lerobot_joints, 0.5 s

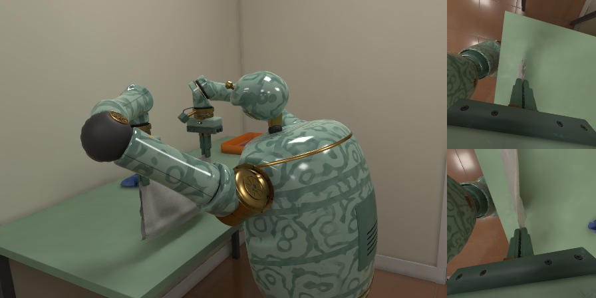R joints 131 28 -83 109 163 -126 39, 418 -89 220, 0 -1 -100, 100 0 0, 2. L joints 158 49 -115 117 164 -112 8, 411 218 221, -1 -1 -100, 100 0 -1, 2. Torso joints 204. Base. Camera -308 953 548, 52 -82 -24, -85 -52 -5
{"right_j1.pos": 131.3, "right_j2.pos": 28.3, "right_j3.pos": -82.7, "right_j4.pos": 109.1, "right_j5.pos": 163.1, "right_j6.pos": -125.7, "right_j7.pos": 39.4, "right_grip.pos": 2, "left_j1.pos": 158.2, "left_j2.pos": 49.1, "left_j3.pos": -114.6, "left_j4.pos": 117.4, "left_j5.pos": 164.5, "left_j6.pos": -111.5, "left_j7.pos": 7.8, "left_grip.pos": 2, "t1.pos": 203.7, "forward.pos": 0.0, "left.pos": 0.0, "turn_left.pos": 0.0}

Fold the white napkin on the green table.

{"right_j1.pos": 120.1, "right_j2.pos": 28.3, "right_j3.pos": -82.3, "right_j4.pos": 108.6, "right_j5.pos": 154.0, "right_j6.pos": -124.8, "right_j7.pos": 37.0, "right_grip.pos": 0, "left_j1.pos": 145.1, "left_j2.pos": 49.4, "left_j3.pos": -112.0, "left_j4.pos": 117.0, "left_j5.pos": 154.4, "left_j6.pos": -108.1, "left_j7.pos": 6.7, "left_grip.pos": 0, "t1.pos": 203.7, "forward.pos": 0.0, "left.pos": 0.2, "turn_left.pos": 0.0}
